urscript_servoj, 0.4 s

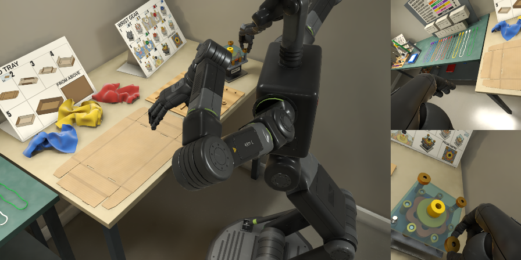R joints 47 122 -80 109 67 -28 56, 231 -659 138, 0 0 -100, 73 -68 0, 10, tips 11 29 124, 16 63 125, 7 45 63, -10 43 56, -22 42 51. L joints 138 64 -86 140 -78 107 -87, 276 239 387, 0 1 -100, -94 -34 0, 96, tips 15 12 123, 21 -106 124, 4 -106 125, -13 -107 122, -28 -104 102. Torso joints 325. Base. Camera -34 1056 1069, 23 -74 -64, -96 -27 -3
servoj([0.8230, 2.1290, -1.4003, 1.8994, 1.1656, -0.4821, 0.9811]) # right
rq_move(228) # right
set_thumb([0.011, 0.029, 0.124]) # right
set_index([0.016, 0.063, 0.125]) # right
set_middle([0.007, 0.045, 0.063]) # right
set_ring([-0.010, 0.043, 0.056]) # right
set_little([-0.022, 0.042, 0.051]) # right
servoj([2.4150, 1.1100, -1.4990, 2.4505, -1.3581, 1.8686, -1.5145]) # left
rq_move(0) # left
set_thumb([0.015, 0.012, 0.123]) # left
set_index([0.021, -0.106, 0.124]) # left
set_middle([0.004, -0.106, 0.125]) # left
set_ring([-0.013, -0.107, 0.122]) # left
set_little([-0.028, -0.104, 0.102]) # left
set_torso([0.325])
set_base([0.000, 0.000, 0.0000])

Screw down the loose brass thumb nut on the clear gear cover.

servoj([0.8379, 2.1212, -1.3932, 1.9115, 1.1175, -0.5368, 1.0667]) # right
rq_move(255) # right
set_thumb([0.027, 0.063, 0.109]) # right
set_index([0.022, 0.032, 0.111]) # right
set_middle([0.007, 0.045, 0.062]) # right
servoj([2.4133, 1.1118, -1.5000, 2.4496, -1.3608, 1.8678, -1.5172]) # left
